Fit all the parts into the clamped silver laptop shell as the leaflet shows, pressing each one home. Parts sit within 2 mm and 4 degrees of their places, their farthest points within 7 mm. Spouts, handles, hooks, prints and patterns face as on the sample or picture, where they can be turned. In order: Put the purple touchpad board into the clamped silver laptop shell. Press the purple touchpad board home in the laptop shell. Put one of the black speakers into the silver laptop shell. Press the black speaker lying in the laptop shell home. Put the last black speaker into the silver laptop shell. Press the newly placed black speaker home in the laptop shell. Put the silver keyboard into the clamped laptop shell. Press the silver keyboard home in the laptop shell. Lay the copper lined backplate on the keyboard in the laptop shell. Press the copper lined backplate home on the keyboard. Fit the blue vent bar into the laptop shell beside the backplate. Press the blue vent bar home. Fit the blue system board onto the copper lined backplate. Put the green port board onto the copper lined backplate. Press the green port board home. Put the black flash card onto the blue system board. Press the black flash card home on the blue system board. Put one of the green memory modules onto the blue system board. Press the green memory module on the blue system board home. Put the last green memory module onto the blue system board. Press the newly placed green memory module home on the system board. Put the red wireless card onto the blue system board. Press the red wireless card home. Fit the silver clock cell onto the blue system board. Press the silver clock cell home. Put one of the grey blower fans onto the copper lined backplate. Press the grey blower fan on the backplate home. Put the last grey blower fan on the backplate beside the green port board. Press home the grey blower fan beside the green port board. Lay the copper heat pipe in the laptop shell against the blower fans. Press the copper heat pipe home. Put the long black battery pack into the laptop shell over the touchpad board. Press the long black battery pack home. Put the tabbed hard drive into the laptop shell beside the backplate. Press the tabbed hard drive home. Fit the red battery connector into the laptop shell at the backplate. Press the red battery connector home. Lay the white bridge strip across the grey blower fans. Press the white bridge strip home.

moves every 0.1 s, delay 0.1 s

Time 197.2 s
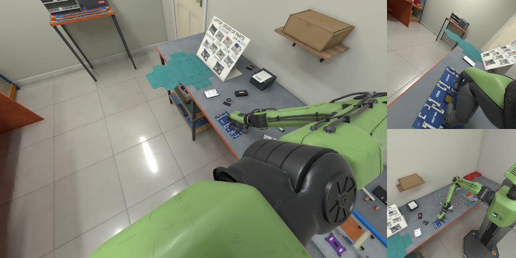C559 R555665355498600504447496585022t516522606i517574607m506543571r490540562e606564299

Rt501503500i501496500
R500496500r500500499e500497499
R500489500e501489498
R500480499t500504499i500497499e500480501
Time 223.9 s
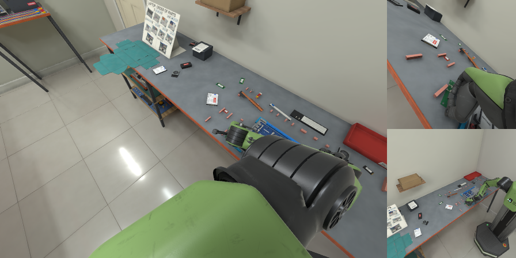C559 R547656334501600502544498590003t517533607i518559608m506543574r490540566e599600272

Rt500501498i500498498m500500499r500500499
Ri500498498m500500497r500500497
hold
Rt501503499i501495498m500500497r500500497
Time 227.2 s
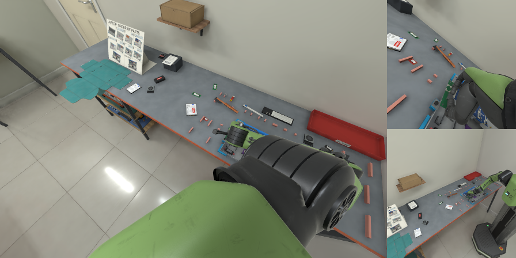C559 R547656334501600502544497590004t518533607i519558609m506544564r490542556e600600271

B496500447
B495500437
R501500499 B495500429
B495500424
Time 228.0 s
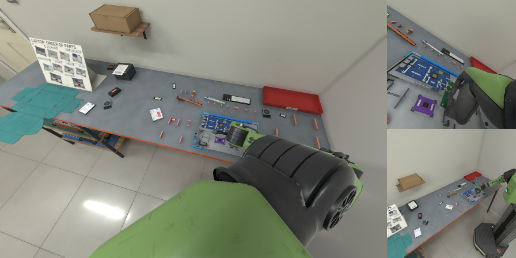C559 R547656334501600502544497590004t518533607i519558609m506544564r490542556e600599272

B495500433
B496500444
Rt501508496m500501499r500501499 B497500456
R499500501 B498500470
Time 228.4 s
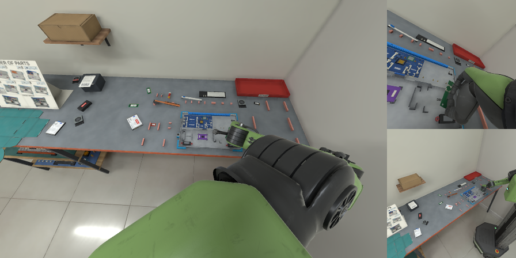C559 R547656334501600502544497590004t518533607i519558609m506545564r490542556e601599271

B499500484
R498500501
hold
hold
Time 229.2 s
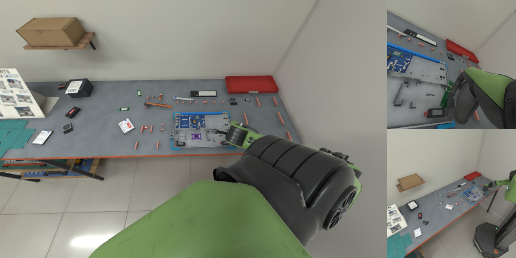C559 R547656334501600502544497590004t518533607i519558609m506545563r490543555e600598273

R508498505503491499500
R508499506502489500500
R507500508502488501500
R506501510501489501500
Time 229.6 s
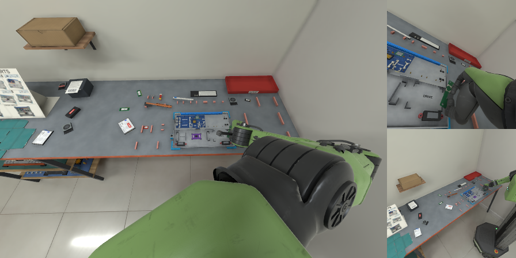C559 R550655336501600506531494595004t518533607i519558609m506545563r490543555e607583281

R505501512500490501500
R504502514499490501500
R504502517499491501500
R503502520499492502500
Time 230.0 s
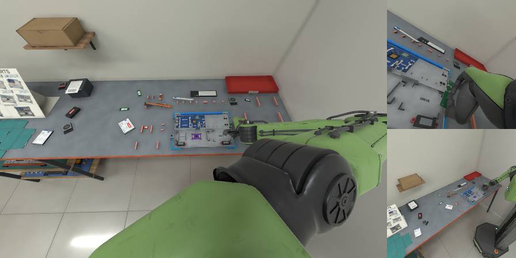C559 R552656342499600506517495598004t518533607i519558609m506545563r490543555e607566296

R501501523498493502500
R500500526498493501500
R499499530499494501500
R498498532499495501500
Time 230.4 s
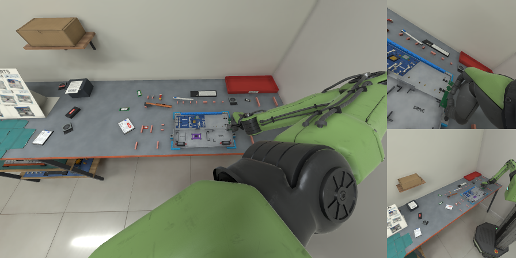C559 R552656351496600503507497600004t518533607i519558609m506545563r490543555e599553312

R497496528499496501500
R496496523500497501500
R498497513
hold
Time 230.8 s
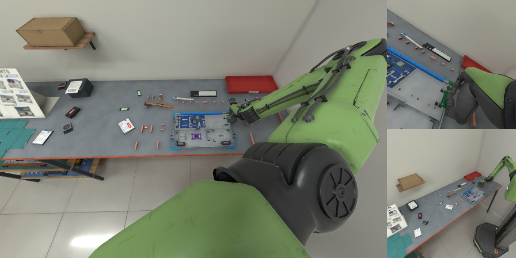C559 R551655361494600502502498600004t518533607i519558609m506545563r490543555e592547320

R500500500
hold
hold
hold
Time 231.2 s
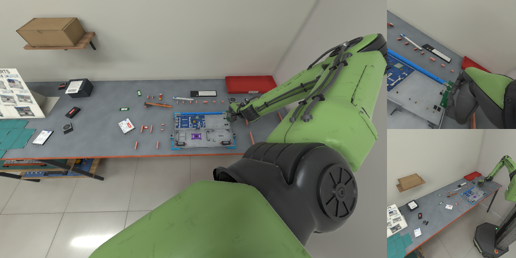C559 R551655363494600502502498600004t518533607i519558609m506545563r490543555e591546321

R500505500e500505500
R500513499e500514500
R500521500e499520501
R499524500e498522501
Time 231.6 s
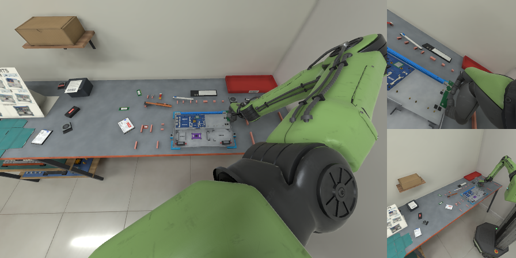C559 R551655363495600502502498600004t518533607i519558609m506545563r490543555e591546321

R499521500e500521500
R499513500e501514499
hold
R500500499
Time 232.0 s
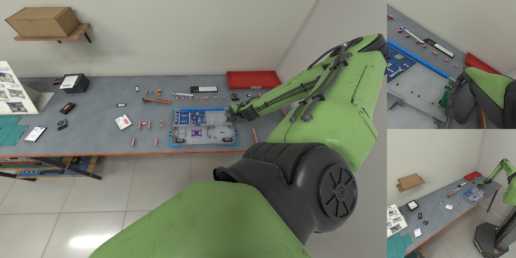C559 R551655363494600502502498600004t518533607i519558609m506545563r490543555e591546321

hold
hold
hold
R500500500500499501500
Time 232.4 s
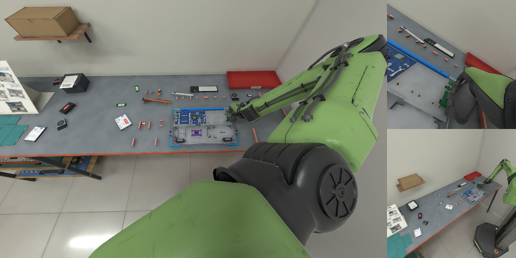C559 R551655363494600502502498600004t518533607i519558609m506545563r490543555e591546321

R500500500499498503500
hold
R500500500500499501500
hold
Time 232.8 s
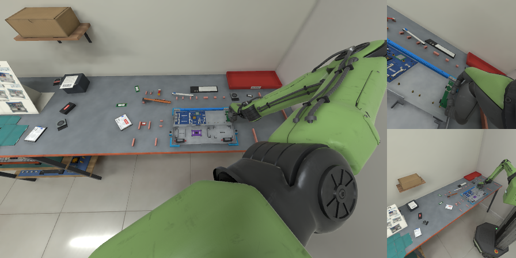C559 R551655363492600501500499600004t518533607i519558609m506545563r490543555e593548318

hold
R500500501
R500500501
hold
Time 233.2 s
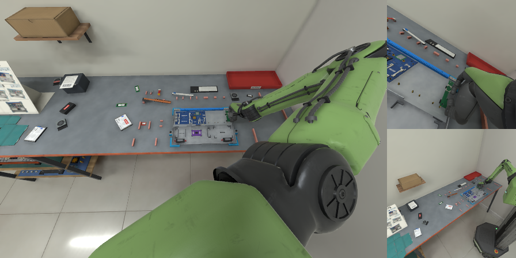C559 R551655363492600501499499600004t518533607i519558609m506545563r490543555e594548318

hold
R499502500e500503500
R499507500e500508500
R499511500e500512500
R500510500e500510500
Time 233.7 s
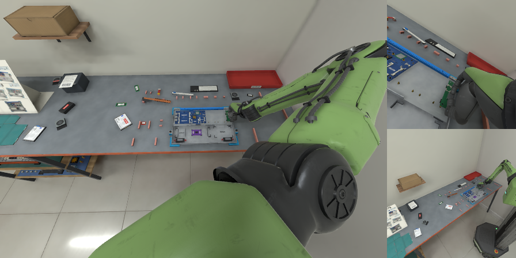C559 R551655363492600502499498600004t518533607i519558609m506545563r490543555e594548318

hold
hold
hold
hold
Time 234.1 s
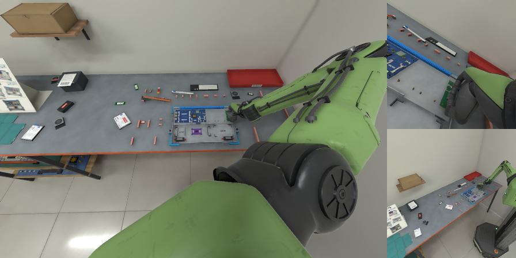C559 R551655363492600502499498600004t518533607i519558609m506545563r490543555e594548318

Rt501507497i501493496
Rt500503499i500497499
Rt500499500i500501500
Rt500498500i500502500
Rt500496500i500504500
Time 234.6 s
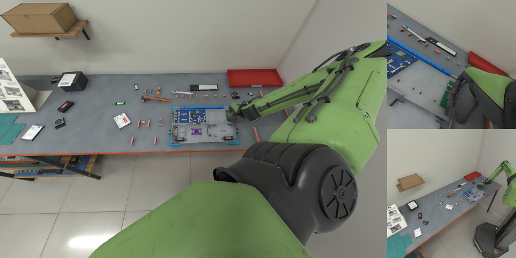C559 R551655363492600502499498600005t518532607i519559609m506545563r490543555e594548318

Rt500495500i500507500m500500501r500499501
Rt500498500i499505500m500499505r500499505
Ri499503499m500498507r500499505
Rm500498508r500499505
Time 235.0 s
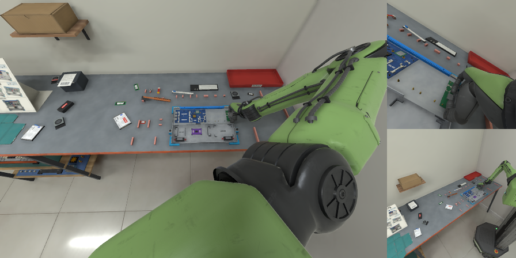C559 R551655363492600501499498600012t518528607i518565609m506545566r490542558e594548318

Rm500500506r500499505
Rm500500504r500499505
Rr500499504
hold
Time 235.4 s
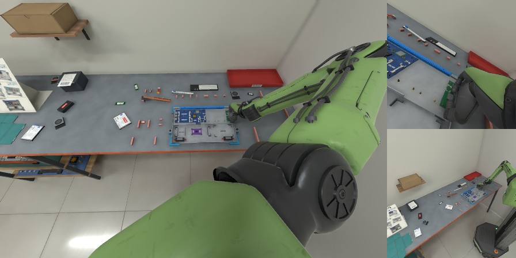C559 R551655363492600501499498600011t518529607i518565608m506544573r490541564e594548318

Rm500500501
R499496500e500496500
R499489500e500489500
R500483500e501483499
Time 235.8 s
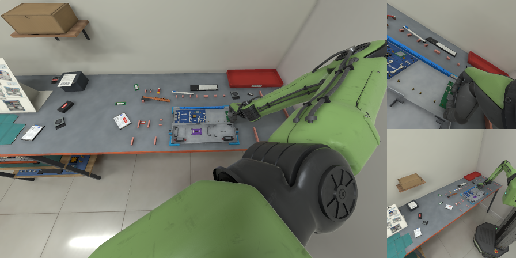C559 R551655363492600501499498600011t518529607i518565608m506543574r490540566e593548318

R500482500e501483499
R500488500e501489499
Re500496500
R500500500
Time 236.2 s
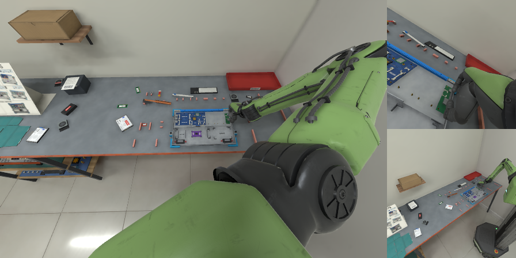C559 R551655363492600502499498600011t518529607i518565608m506543574r490540566e594548318

hold
hold
hold
Rt505502501i499504503m500500502
Rt526516502i498521510m499501517r500499509
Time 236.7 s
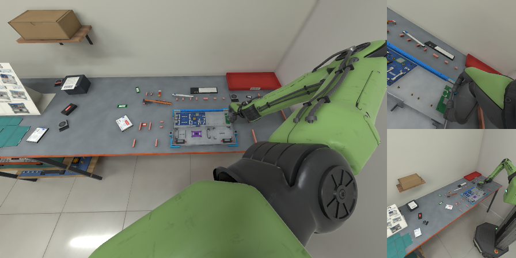C559 R551655363492600502499498600011t519529607i518566608m506543575r490540566e594548318

Rt543533494i501548508m497533547r498511537
Rt542549480i507565491m497586541r495554553
Rt520555469i507551483m499605508r493597527
Rt495547470i508526485m501578480r494593494
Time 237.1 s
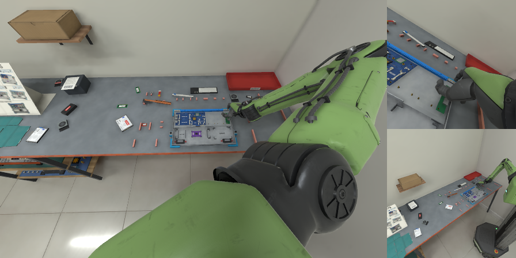C559 R551655363492600502499498600035t569576592i522631608m503620624r485589621e593547318

Rt488528481i505509493m501524487r498547484
Rt490511493i501500501m500502498r500512491
Rt497493506i494477518m499477514r501490507
Rt494477513i491443527m500427512r502450516
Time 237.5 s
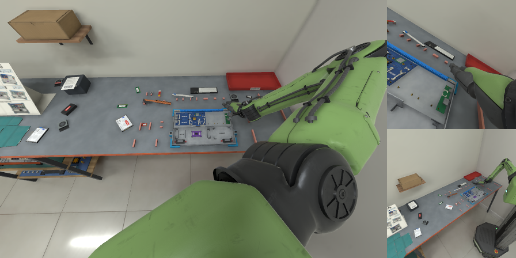C559 R551655363492600502499498600021t557602576i524634607m504642612r483636605e593547318

Rt484462512i493419519m502403477r505411493
Rt471454501i497436506m502426456r506417457
Rt472462494i500464498m502468456r507454448
Rt481477495i501489498m501494481
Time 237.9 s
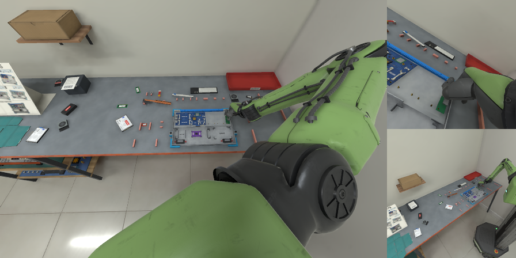C559 R551655363492600502499498600000t536561586i516557627m505547587r490543586e594548318

Rt491490498i500496499
Rt496496498i500496499m500500497r500500497
R500500499i500496499m500500498
R500500497
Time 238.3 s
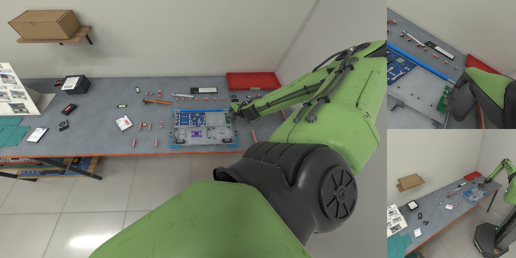C559 R551655363492600502499498600000t521544580i517549625m506544575r490540567e594548318

hold
hold
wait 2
R500504499e501505499
R500510499e501512499
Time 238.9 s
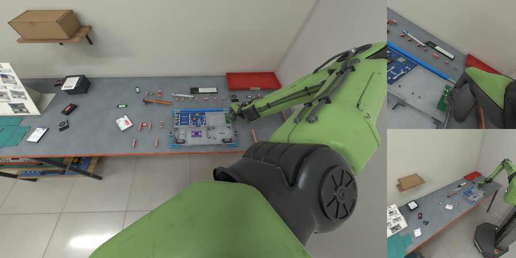C559 R551655362492600502499498600000t521544580i517548625m506544574r490540566e594548318

R500514500e501515499
R499510500e500510500
hold
hold
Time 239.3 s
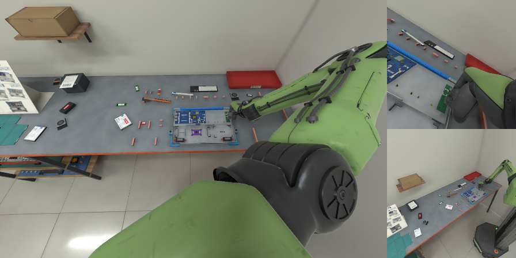C559 R551653365492600504500496600000t521544580i518543623m506544574r490540566e594548320

hold
R500504495e503501496
R500497494i499507503e504493496
R500488495498499500500i499508503e504485496
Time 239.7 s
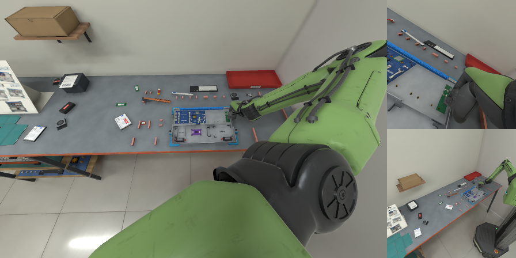C559 R551654364492600503500497600000t521543580i518544623m506544574r490540566e594547319

R500479498i499507502e502479497
R500477499i499502501e500478500
R501484498i500499500e500485500
hold
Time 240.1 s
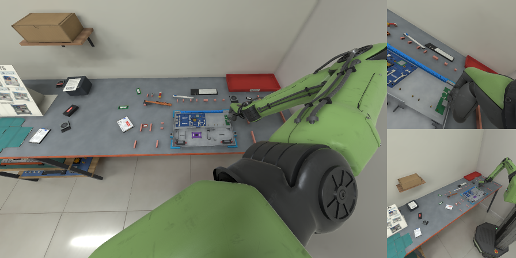C559 R551655362492600502499498600000t521544580i517549625m506544574r490540566e595548318

hold
hold
hold
hold
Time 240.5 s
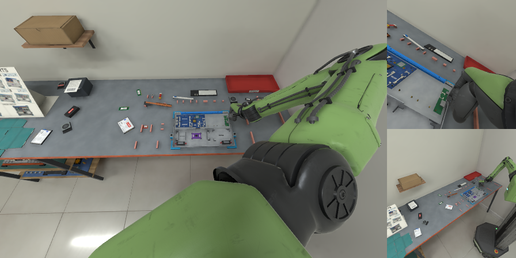C559 R551655362492600502499498600000t521544580i517547624m506544574r490540566e595548317

Rt500501501i499503501
Rt499499516i498516504
R499500500t497484537i497536504
Rt495455541i498546500
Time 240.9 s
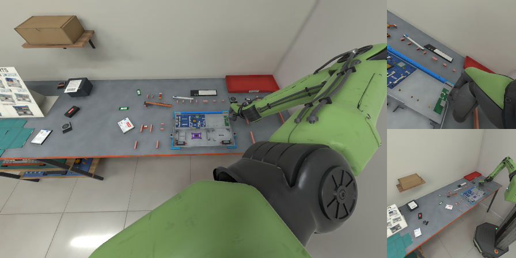C559 R551655362492600502499498600000t520544589i516556627m506544574r490540566e595548317

Rt496450527i500543496
Rt497459508
hold
Rt500492498
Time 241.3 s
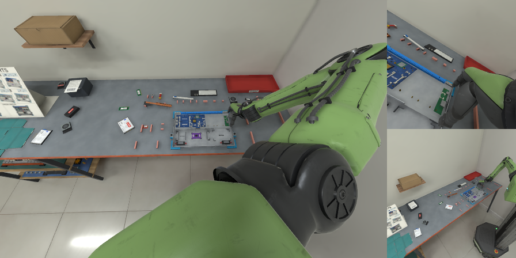C559 R551655362492600502499498600061t515496625i515600625m506544574r490540566e595548317

hold
hold
R500497512500498499500t500507501i500497501
R500494524501495497500t500515501i500488501
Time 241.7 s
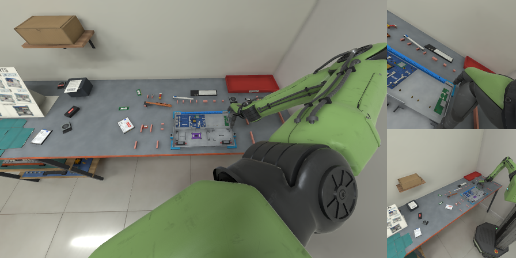C559 R551655362492600502499498600071t515488623i515605624m506544574r490540566e593547318

R498490538501492496500t500517497
R495487545501491495500t500514492i500488497
R492486542501492495500t500514483i499489488
R491488531501493496500i500487483
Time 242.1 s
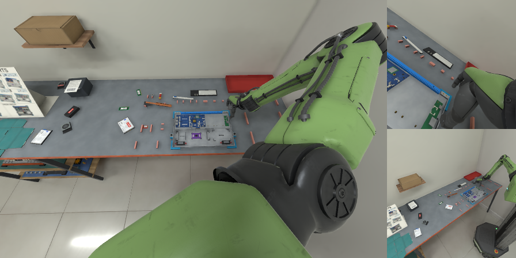C559 R550651378497600502488497599043t516508619i515589624m506544574r490540566e581539329

R494493517t501511490i501490486
Rt501510497i502490493
Rt500504500i500499499
Rt500508498i501492497m500500498r500500498
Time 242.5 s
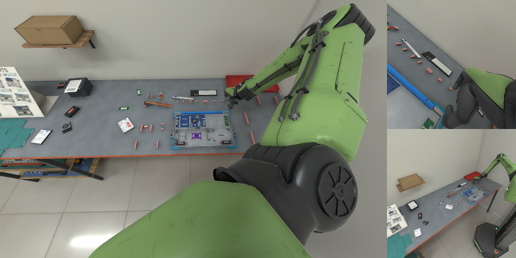C559 R548648384500600503483498599024t517520607i516576608m506544574r490540566e576537331

Rt500501500i501495500m501500500r499500500
Rm500500501
Ri500499501m500500501r500500501
Rt500504498i500494498m500500499r500500499 B503500497
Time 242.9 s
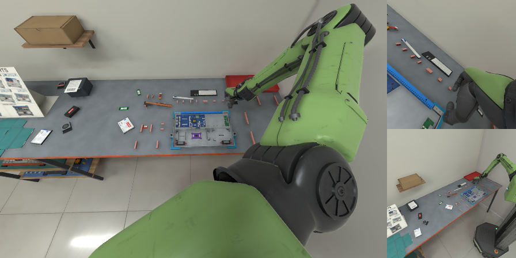C559 R548648384500600503483497599017t517524607i517569608m506543575r489540566e577537331

Rt501512496i502488495m500500497r501500497 B512500489
Rt501500500i500501500m499500500r501500500 B524499477
R500501502t500496501m500500501r500500501 B537499464
B549498455
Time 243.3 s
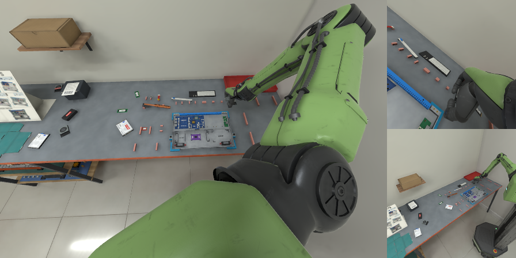C559 R548648384500600503483497599009t518529605i518564606m506543573r491540565e577538333

B558497447
R500501501 B564497440
B567496438
B568496437
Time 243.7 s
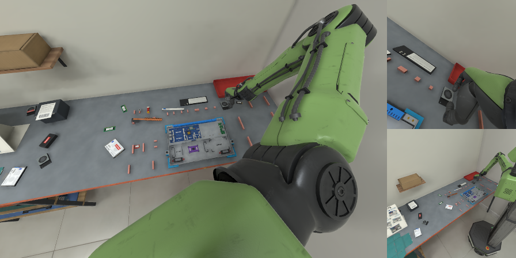C559 R549648384500600503483497599017t517524606i517569607m506543574r490540566e578538332

B566496438
B561497444
B553497450
B543498459
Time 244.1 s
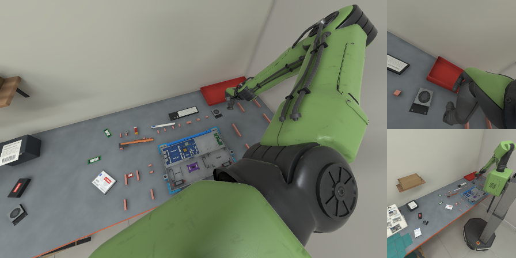C559 R549648384500600503483497599017t517524606i517569607m506543574r490540566e578538331

B532499471
R500499498 B519499484
R498499499
hold
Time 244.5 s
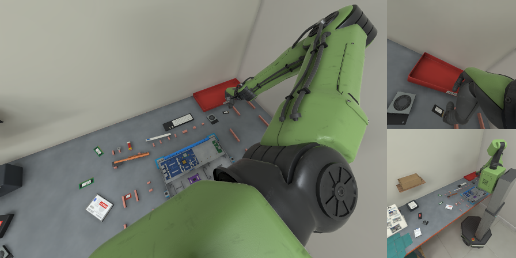C559 R548649384500600503483497599017t517524606i517569607m506543574r490540566e577537330

hold
hold
hold
hold
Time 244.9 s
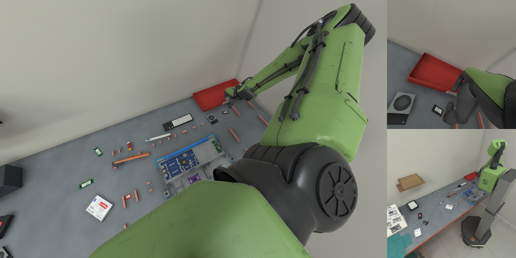C559 R548648384500600503483497599017t517524606i517569607m506543574r490540566e576537331

hold
R500499499
hold
hold
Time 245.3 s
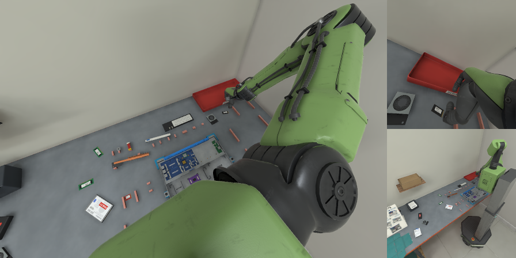C559 R548648384500600503483497599017t517524606i517569607m506543574r490540566e577537331

B500500500
R500503500e500504500
R500511500e500511500
R500520500e499519501
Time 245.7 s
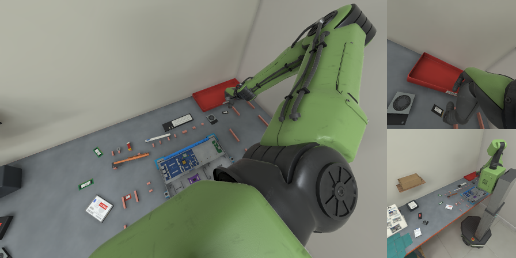C559 R548648384500600503483497599017t517524606i517569607m506543574r490540566e577538331

R500527500e495523503
R500530500e492524505
R499529500e493524504
R499525500e497523502
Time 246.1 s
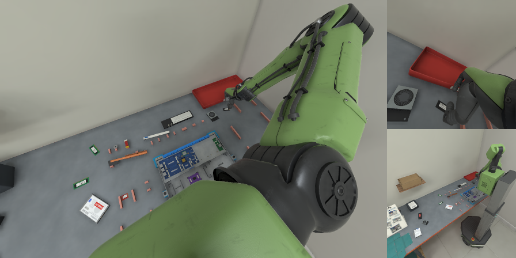C559 R548649384501600502484498599017t517524606i517569607m506543574r490540566e575538332

R500520501e504523497
R501513500e508517495
R500505500
hold
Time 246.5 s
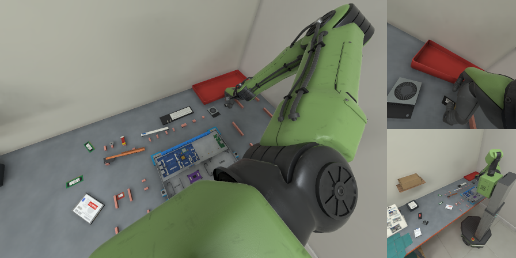C559 R548648384500600503483497599017t517524606i517569607m506543574r490540566e577537331

hold
R501501498
R503502497500501500500
hold
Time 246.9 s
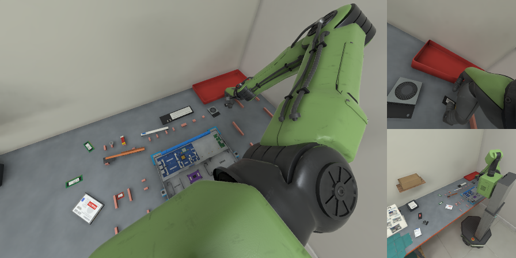C559 R548648384500600503484497599017t517524606i517569607m506543574r490540566e577538331

R501500499
hold
hold
R500502500
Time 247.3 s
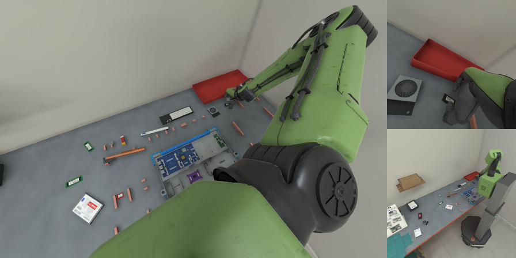C559 R549649383500600503484497599017t517524606i517569607m506543574r490540566e578538331

R500507499e501508499
R500512499e502513499
R500513500e502514499
R500507501e500507500
